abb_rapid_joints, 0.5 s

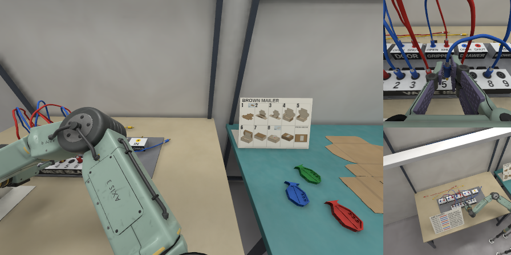R joints -36 117 -115 87 -119 101 118, 595 549 128, 91 -1 -41, -1 -100 0, 13. Torso joints 619. Base. Camera 244 3 516, 82 2 -57, 3 -100 0
MoveAbsJ [-36.4,116.9,-114.6,86.8,-118.9,100.5,118.0], vmax, fine, tool0;
g_MoveTo 13.5;
Set_torso [618.5];
Set_base [0.0,0.0,0.0];

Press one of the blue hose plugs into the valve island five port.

MoveAbsJ [-35.0,114.5,-120.0,91.3,-132.2,97.8,121.1], vmax, fine, tool0;
g_MoveTo 0.0;
Set_base [0.1,0.2,0.0];
